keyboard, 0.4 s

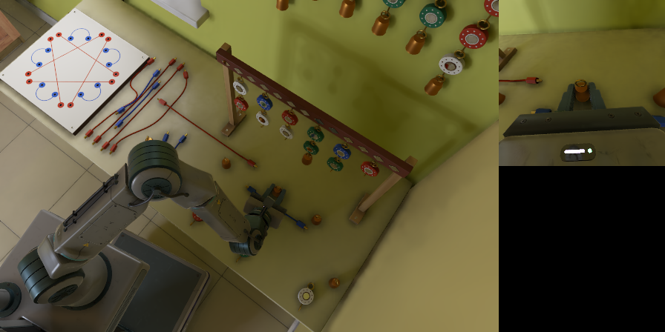R 73 1107 343, 41 50 76, 88 1 -48, 26. Base. Camera 1131, -1 93 36, 100 1 0

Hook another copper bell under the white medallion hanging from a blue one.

> a16 r59 w9 k3 q3 j4 x4
